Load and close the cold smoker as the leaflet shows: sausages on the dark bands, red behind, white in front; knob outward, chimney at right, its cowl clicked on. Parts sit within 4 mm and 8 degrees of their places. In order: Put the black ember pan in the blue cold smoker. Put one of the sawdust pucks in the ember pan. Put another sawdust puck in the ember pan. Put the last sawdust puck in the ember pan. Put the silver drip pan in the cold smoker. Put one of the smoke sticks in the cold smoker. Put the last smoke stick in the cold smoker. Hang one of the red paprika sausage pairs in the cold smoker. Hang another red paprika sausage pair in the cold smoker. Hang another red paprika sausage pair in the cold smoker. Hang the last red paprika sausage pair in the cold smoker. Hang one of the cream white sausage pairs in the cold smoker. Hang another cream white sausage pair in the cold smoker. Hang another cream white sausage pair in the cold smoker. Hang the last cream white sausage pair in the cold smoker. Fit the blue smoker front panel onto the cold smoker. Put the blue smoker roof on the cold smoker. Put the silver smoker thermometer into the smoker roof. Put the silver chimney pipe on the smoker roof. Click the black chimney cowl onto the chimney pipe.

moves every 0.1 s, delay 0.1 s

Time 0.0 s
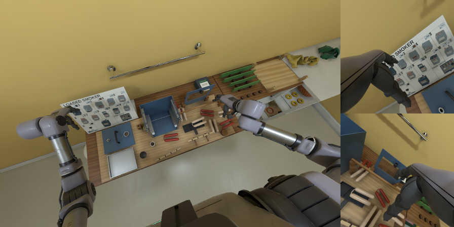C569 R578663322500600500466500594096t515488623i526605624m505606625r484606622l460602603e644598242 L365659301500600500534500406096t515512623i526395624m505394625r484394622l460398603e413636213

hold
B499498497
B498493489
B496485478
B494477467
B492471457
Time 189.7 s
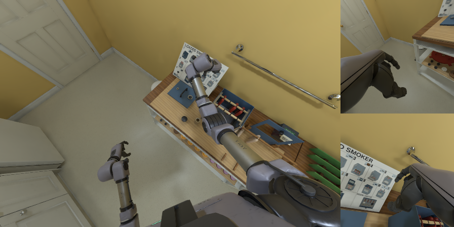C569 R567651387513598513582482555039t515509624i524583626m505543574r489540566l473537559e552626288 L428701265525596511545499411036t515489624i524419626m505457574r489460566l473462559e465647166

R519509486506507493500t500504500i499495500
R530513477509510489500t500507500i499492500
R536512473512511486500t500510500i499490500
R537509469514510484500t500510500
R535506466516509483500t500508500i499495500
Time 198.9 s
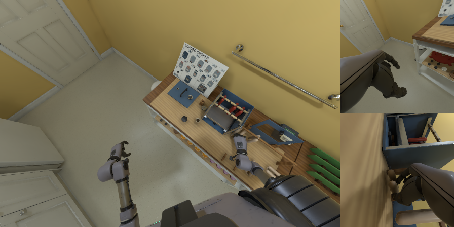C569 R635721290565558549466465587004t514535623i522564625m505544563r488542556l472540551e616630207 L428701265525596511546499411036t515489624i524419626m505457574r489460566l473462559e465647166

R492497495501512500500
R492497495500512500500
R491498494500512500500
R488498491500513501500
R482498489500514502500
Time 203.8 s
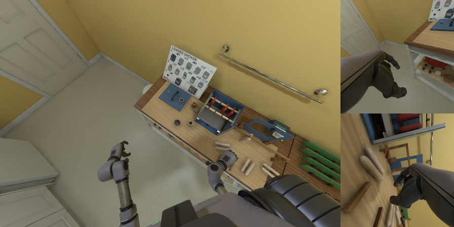C568 R612712252571570488544469584016t515525625i522568625m505543574r489540566l473537559e583632178 L433701274525596510540499409036t515489624i524419626m505457574r489460566l473462559e465648174

B538451429
B536453432
B534456437
B529463447
B523472458
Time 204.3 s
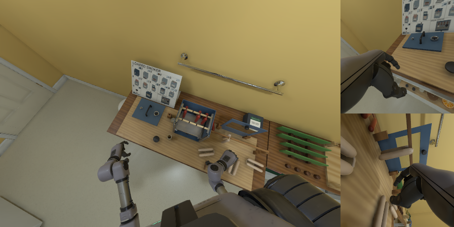C569 R612714252571570489543469585016t515525625i522568625m505543574r489540566l473537559e583634177 L433702272525596510542499409036t515489624i524419626m505457574r489460566l473462559e466649172

B514483475
B505493490
hold
hold
hold
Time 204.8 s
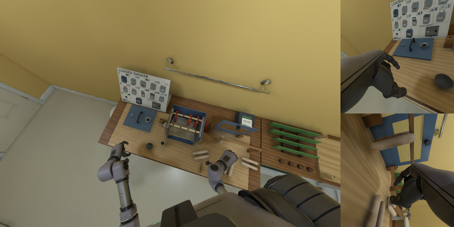C569 R610715254571570493539469587015t515525625i522568625m505543574r489540566l473537559e584634179 L430703265525596511546499411036t515489624i524419626m505457574r489460566l473462559e467650168

hold
hold
R501500499500500499500t500499500i500501501
R506497496498500495500t500496500i500505501
R512493493495500490500t500492500i501508500
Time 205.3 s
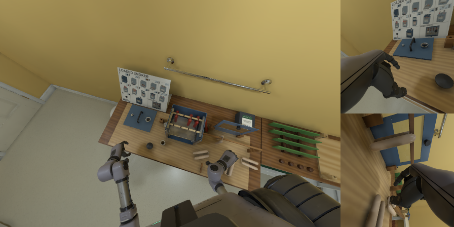C569 R611714254574567492539469587018t515523625i523570626m505543574r489540566l473537559e585634179 L430703266525596512546499411036t515489624i524419626m505457574r489460566l473462559e467650168

R517487495492500485500t500490500i501510500
R520481499490500481500t500489500i501510500
R518474507490500479500t500489500i501510500
R514468513492500478500t500490500i501509500
R507464519496499481500
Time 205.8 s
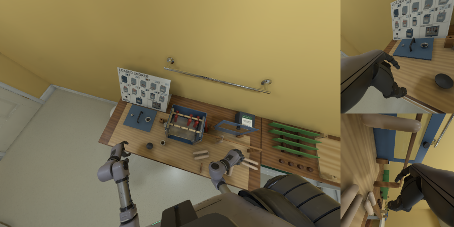C569 R621701255591537484528471592042t515507625i524586626m505543574r489540566l473537559e589636183 L430703266525596512546499411036t515489624i524419626m505457574r489460566l473462559e467650168

R501463522499499484500
R496460528501499486500
R493457534502499487500
R491458539502499491500
R490461542502498495500
